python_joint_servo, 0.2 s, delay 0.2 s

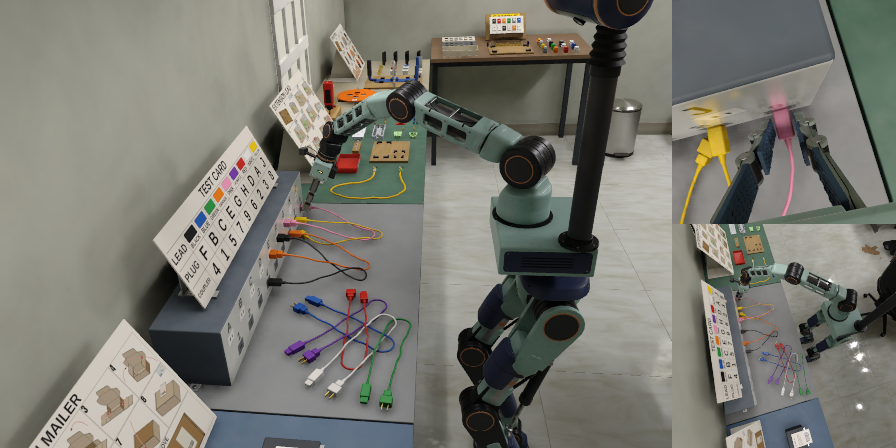R joints 29 68 -13 56 38 41 -57, 681 -380 59, 41 0 -91, -1 -100 0, 27. Torso joints 388. Base. Camera 260 1380 968, 16 -86 -48, -99 -15 -7
arm.servo_j([0.512, 1.191, -0.222, 0.972, 0.664, 0.722, -1.001])
arm.gripper.move(0.027)
torso.move(0.388)
base.move(0.000, 0.000, 0.000)

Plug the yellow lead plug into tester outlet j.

arm.servo_j([0.504, 1.119, -0.231, 1.063, 0.674, 0.713, -1.017])
